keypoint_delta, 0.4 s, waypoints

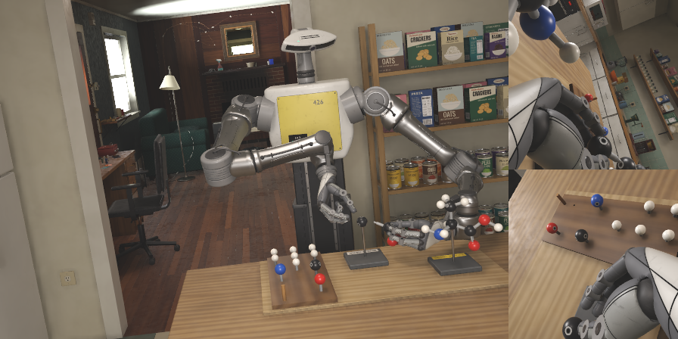R 227 489 1667, 64 53 -56, -74 62 -27, 13, tips 16 36 134, 25 65 136, 7 65 135, -11 43 71. L 343 532 1607, -93 -19 32, 36 -22 91, 22, tips 15 -32 134, 26 -70 135, 7 -70 135, -11 -47 60. Base. Camera 648, -2 19 98, 99 12 0

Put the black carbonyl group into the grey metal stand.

R506504497497502499504497502t500500500i500500500m500500500r500500500 L495502501493503486504496513t501484495i498506498m500507497 B500500500
